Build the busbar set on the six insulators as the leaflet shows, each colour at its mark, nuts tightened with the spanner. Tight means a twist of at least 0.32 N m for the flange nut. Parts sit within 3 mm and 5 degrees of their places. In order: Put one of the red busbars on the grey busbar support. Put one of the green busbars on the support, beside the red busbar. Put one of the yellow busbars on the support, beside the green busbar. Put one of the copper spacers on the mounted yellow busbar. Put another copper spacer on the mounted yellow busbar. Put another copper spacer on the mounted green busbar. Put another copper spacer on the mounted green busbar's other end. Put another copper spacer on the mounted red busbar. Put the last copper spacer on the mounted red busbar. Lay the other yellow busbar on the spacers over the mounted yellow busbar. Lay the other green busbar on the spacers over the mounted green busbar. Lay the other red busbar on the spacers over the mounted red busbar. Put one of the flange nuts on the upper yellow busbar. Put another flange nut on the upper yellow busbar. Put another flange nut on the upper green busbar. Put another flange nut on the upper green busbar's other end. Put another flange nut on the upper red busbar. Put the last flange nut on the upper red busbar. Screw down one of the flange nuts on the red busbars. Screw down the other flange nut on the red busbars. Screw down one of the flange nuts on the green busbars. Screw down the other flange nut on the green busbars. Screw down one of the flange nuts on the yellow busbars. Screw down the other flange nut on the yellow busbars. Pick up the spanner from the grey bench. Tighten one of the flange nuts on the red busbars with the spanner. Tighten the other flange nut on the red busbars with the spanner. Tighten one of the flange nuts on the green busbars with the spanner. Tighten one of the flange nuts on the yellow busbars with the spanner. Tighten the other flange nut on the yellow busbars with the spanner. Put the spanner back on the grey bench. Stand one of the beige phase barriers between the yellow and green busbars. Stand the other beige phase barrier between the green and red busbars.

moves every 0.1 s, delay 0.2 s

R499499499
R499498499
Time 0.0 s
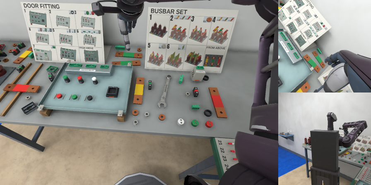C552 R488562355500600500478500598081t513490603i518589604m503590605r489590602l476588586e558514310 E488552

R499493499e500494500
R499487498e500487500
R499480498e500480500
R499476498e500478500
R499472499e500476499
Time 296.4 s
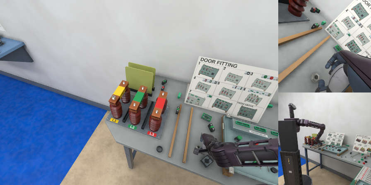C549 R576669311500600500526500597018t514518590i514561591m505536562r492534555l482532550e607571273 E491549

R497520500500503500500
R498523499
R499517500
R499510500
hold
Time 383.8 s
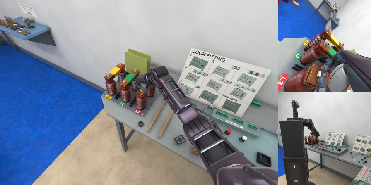C549 R503636376506599510429497571007t516524591i516550592m506538553r492536547l482535542e549603298 E491549

Rt500499500i500501500
Rt500496501i501503500
R499499500t499494501i500505500
Rt498493500i498510499m500499504r500500503l500499503
Rt499498499i498507500m500500505r500499503
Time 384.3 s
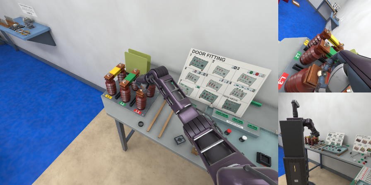C549 R503637376506599510429497571012t516521591i516553592m506538553r492536547l482535542e549603298 E491549

Rt499500499m500500505r500498506l500499505
R499498499m499500505r500500503l500499502
R499491499499500500500m499499504r500500503l500500501
R499482499m500500503l500500501
R499474499497500502500m500500502r500500502
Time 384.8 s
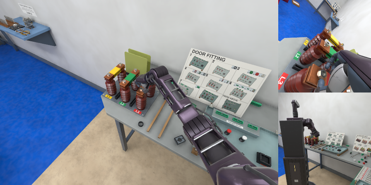C549 R503636376506599510429497571018t514518591i514560592m505537560r492534552l482533547e549602299 E491549

R500471499495500503500l500500501
R500471500494500504500r500500501l500500501
R500476500494500504500
R499485499r500499501l501500501e503490507
R499493499
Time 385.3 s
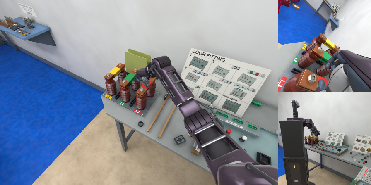C549 R503623376501600502429499571017t514518590i514560592m505537562r492534554l481533549e549597303 E491549

hold
Rl500500501
hold
Rl500499501 B503496498
B510487493
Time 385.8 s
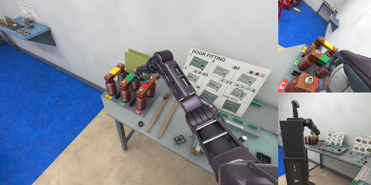C549 R503621376500600500429500571017t514518590i514560592m505537562r492534555l482533550e550596304 E491549

B520475486
B529465481
B534459478
B533459478
B528466481
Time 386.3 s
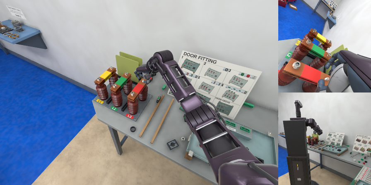C549 R503621376500600501429500571017t514518590i514560592m505537562r492534555l482533550e550596304 E491549

R497497495500499500500 B519477487
B508490494
hold
hold
hold
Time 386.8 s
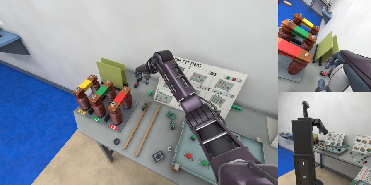C549 R502621375500600500429500570017t514518590i514560592m505537562r492534555l482533550e549596303 E491549

hold
hold
hold
hold
hold
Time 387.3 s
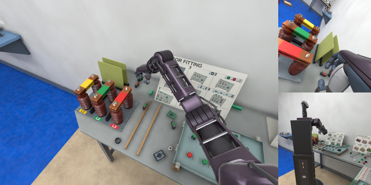C549 R503621376500600500429500570017t514518590i514560592m505537562r492534555l482533550e549595304 E491549

hold
hold
R503501493500494500500e510499499
R506502486500488500500e520498497
R510504480500483500500e528496496
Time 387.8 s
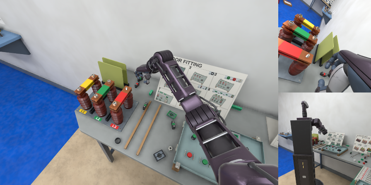C549 R503621375500600500427500568017t514518590i514560592m505537562r492534555l482533550e551595304 E491549

R511505477500480500500e530493495
R512506476500478500500e530491495
R511506476500478500500e528489496
R511506476500479500500e526488496
R512505476500479500500e524487497
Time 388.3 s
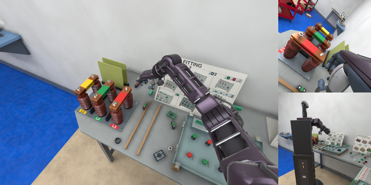C549 R509624365500600500409500541017t514518590i514560592m505537562r492534555l482533550e565592302 E491549

R512505476500479500500e522486497
R512505476499478500500e519486498
R511505477499479500500e517485499
R511506477500479500500e515486499
R511505476500479500500e514486498
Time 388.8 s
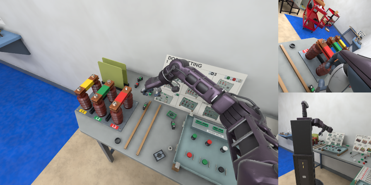C549 R515627353500600500400500505017t514518590i514560592m505537562r492534555l482533550e575585300 E491549

R511505476500478500500e512486499
R512506476499478500500e510486500
R512506477500479500500e509487500
R511505477500479500500e508487500
R511506476500479499500e508486500
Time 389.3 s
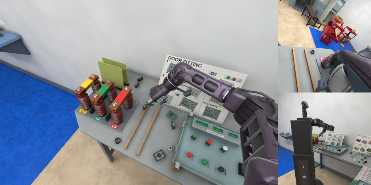C549 R521630342499600500405500469017t514518590i514560592m505537562r492534555l482532550e581578300 E491549

R511505476500479499500e507487500
R511505476500479500500e506488500
R511505476499479500500e505486501
R512506477499479499500e504487501
R512506477500478499500e503486502
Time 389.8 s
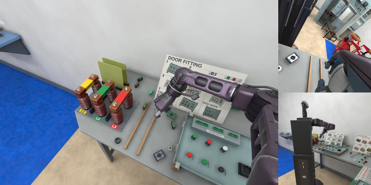C549 R527633331500600500422500437017t514518590i514560592m505537562r492534555l482532550e585572300 E491549

R511506477500478500500e502486502
R511505476500479500500e502486502
R511505476500479500500e502485502
R512506476500479500500e500487503
R511506478500480499500e499487503
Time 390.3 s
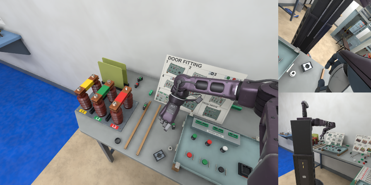C549 R534636319500600501451500413017t514518590i514560592m505537562r492534555l482532550e586565301 E491549

R509505481500483499500e499488503
R506503485500487500500e497490504
R503501491499492500500e499492502
R501500496e499497501
hold
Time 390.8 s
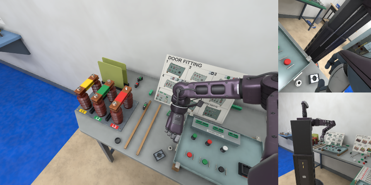C549 R538639311500600500476500403017t514518590i514560592m505537562r492534555l482532550e585559302 E491549

hold
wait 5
R498500499
Re496492504
Re495487505
R499499500
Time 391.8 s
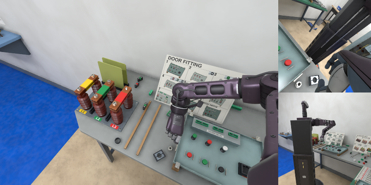C549 R538639311500600500476500403017t514518590i514560592m505537562r492534555l482532550e584559303 E491549

hold
hold
hold
R499511499
R499523499
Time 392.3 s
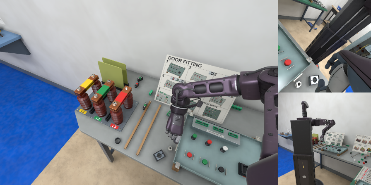C549 R538639311500600500476500403017t514518590i514560592m505537562r492534555l482532550e583556304 E491549

R499532499
R499533500
R499532499
R500532499e489518503
R500532499e486519504
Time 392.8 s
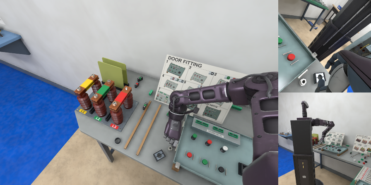C549 R538653311500600499476499403017t514518590i514560592m505537562r492534555l482532550e579565306 E491549

R499532500
R499530499
R499526499
R499515499
hold
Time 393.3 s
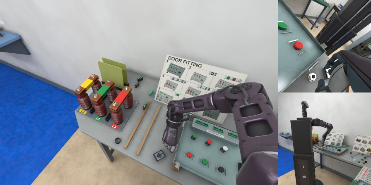C549 R538669311500600499476499403017t514518590i514560592m505537562r492534555l482532550e573575307 E491549

R499500499501500500500
hold
hold
R502504498
R503510497
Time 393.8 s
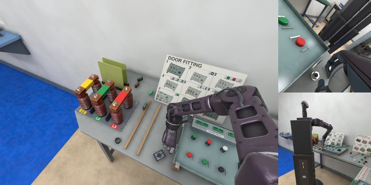C549 R538670311500600500476500403017t514518590i514560592m505537562r492534555l482532550e572576306 E491549

R502514497
R500514498
R499514499
R499513499
R499508499
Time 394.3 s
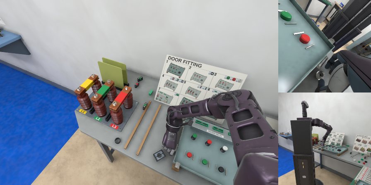C549 R539677310500600500476500403017t514518590i514560592m505537562r492534555l482532550e570581306 E491549

hold
R500500499
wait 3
Rt500505500i500495500
hold
Ri500495500
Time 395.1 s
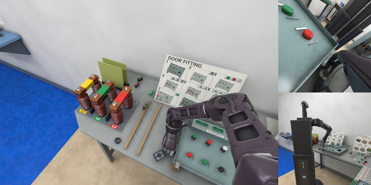C549 R539679310500600500476500403017t514519590i514560592m505537562r492534555l482532550e569583305 E491549

Ri500495500
Rt500501500i500495500
Rt501502500i501495500
Rt500501500i500499500
Rt500501499i501498498m500500499l500500499
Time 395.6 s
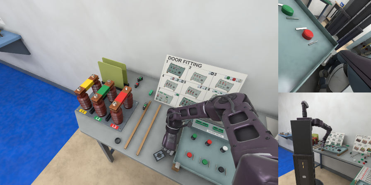C549 R539679310500600500476500403009t514523591i515552592m505537562r492534555l482532550e569583305 E491549

Rt500504498i501495497m500500497r500500498l501500498
Rt500506497i501493496
Ri501494497m500500497r500500497l501500498
Rt500507497i501492497m500500497l501500498
R499499499r500500498
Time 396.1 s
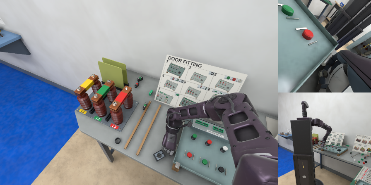C549 R539679310500600500476500403008t515524590i515552591m505537560r492533554l483533549e569583305 E491549

R499495499m500500497r500500498l500500498
R499491500r500500498l500500498
R499489500
R499488499m500500498r500500498l500501498
R500480499
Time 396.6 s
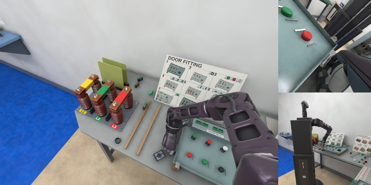C549 R539676310500600500476500403007t514524591i515552592m505537555r492533550l483533545e570581306 E491549

R500470499
R499457499m500501499r500501499l500501499
R499449499
R499443499
R499445499
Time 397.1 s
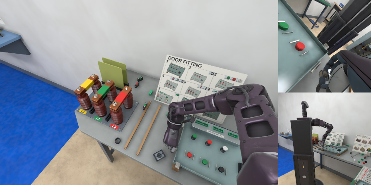C549 R539662310500600501476501403008t514524591i515552592m505537553r492534548l482534544e578569306 E491549

R499453499r499501499l500501499e514470495
R499464499
R499480499
R499492499
Rr500501500
